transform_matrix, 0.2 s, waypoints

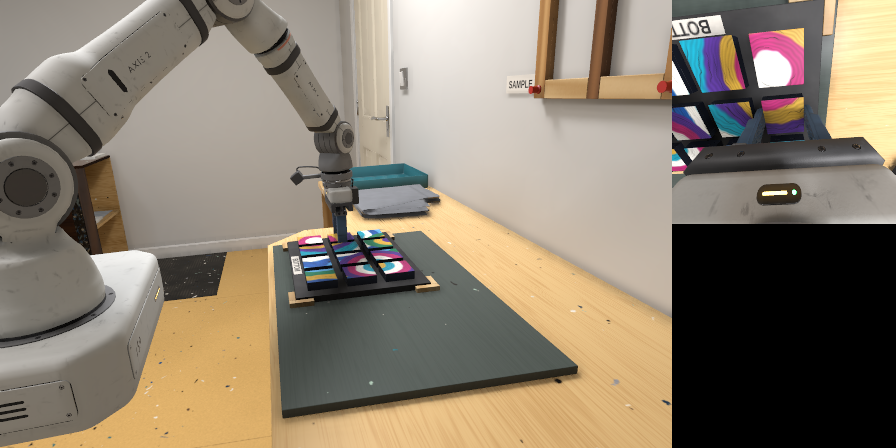R 525 376 839, 0 0 -100, 8 100 0, 53. Base. Camera 311 -566 1156, 21 94 -28, 97 -23 -6
matrix: -0.997 0.083 0.005 0.525 0.083 0.997 0.000 0.376 -0.005 0.000 -1.000 0.839; gripper: 0.053
base: 0.000 0.000 0.000

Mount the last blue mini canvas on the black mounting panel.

matrix: -0.997 0.082 0.005 0.525 0.082 0.997 0.001 0.376 -0.005 0.002 -1.000 0.838; gripper: 0.063
